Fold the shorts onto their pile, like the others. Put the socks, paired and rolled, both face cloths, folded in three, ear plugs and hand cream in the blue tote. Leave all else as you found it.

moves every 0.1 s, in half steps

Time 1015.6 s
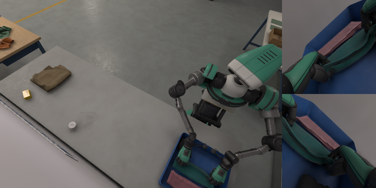C555 R590785300495599488460487409006t517538624i521560626m504559625r487556622l472558609e575706402 L634784275493599489558513580008t516464624i521440625m504441625r487443621l472440609e735737321

R501500504t498493501r500507500l500506500 L503500503503500497500r500494500l500495500
R501500504504500499500t498490501i500505500m500506500r500507500l500507500 L503500503t499508501i500495500m501493500r500493501l500494500
R502500506t499496500i500503499m500504500r500503500l500504500 L503500503503500497500t500503500m501495500r500496501l500496500
R504500505504500499500t500495500i500506499m500507500r500506500l500506500 L504500505503500497500t500504500i500495500m501493500r500495500l500494500
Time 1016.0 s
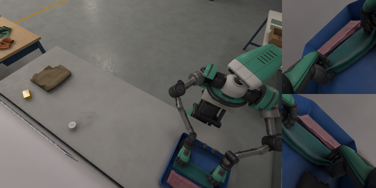C555 R590785301496599490460489409020t515529624i521564625m504564625r487564622l472566610e575705402 L634784275494599491559510580022t515471625i521435625m504434625r487436622l472434609e735736320

R504500505503500497500t500499500i500504500r500503500l500503500 L503500503504500499500t500501500i500498500r500497500l500497500
R503500503507500496500t500495500i500508500m500508500r500506500l500506500 L501500504507500496500t500505500i500495500m500492500r500495500l500495500
R501500504510500497500t500497500i500503500r500503500l500503500 L502498506508500494500t500503500i500498500m500495500r500497500l500497500
R501498504512500495500t500494500i500505500m500509500r500506500l500506500e506486492 L504496505509500492500t500506500i500494500m499492500r500494500l500494500
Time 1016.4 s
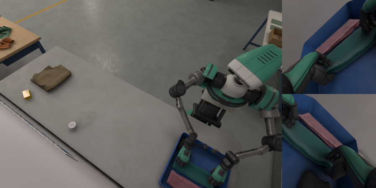C555 R591785302498600496459496409032t515525624i521571625m504572625r487570622l472571610e575704401 L635784277498600496559505581032t515475625i521430625m505427625r487431622l472429609e734736320

R502496506513500494500m500506500r500503500l500503500 L503498503512500493500t500503500i500496500m499496500r500497500l500497500
R504494505510500494500t500493500i500506500m500508500r500506500l500506500 L503496503512500493500t500506500i499492500m499495500r500494500l500494500
R504494505509500495500t500496500m500505501r500503500l500504500 L501494504508500494500t500503500i500497500m500498500r500497500l500497500
R504486505t500495500i500506500m500505501r500505500l500505500 L503486503t500505500i500495500m500496500r500495500l500495500
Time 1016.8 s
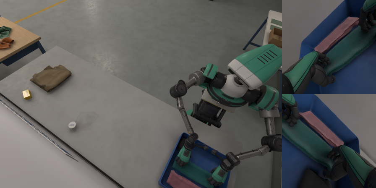C555 R591784303502600504459504409045t514519624i521578625m504580625r487575622l473578610e576702400 L636783278502600503559496581043t514481625i521424625m504422625r487425622l472423609e732734319

R504478505t501496500m500504500r500504500l500504500 L503478503502500499500i500498500m500500501
R501468504i500501500m500501500 L504466505t501504500i500498500m500499500r500496500l500496500
R501460504t500497500m500498500r500503500l500503500 L503458503t501503500i500499500
R503450503t500498500 L503452503t500503500i500498500m500499500r500498500l500498500e504478492
